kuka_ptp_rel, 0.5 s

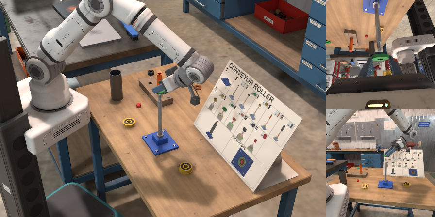R joints 72 37 88 16 103 18, 251 -395 1060, 4 77 -64, -100 6 1, 44. Torso joints 515. Camera -757 -1294 1943, 61 54 -59, 66 -75 0

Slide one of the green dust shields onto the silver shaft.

PTP_REL {A1 -0.19, A2 0.04, A3 1.28, A4 0.15, A5 -1.43, A6 -0.13}
GRIP(37.9)
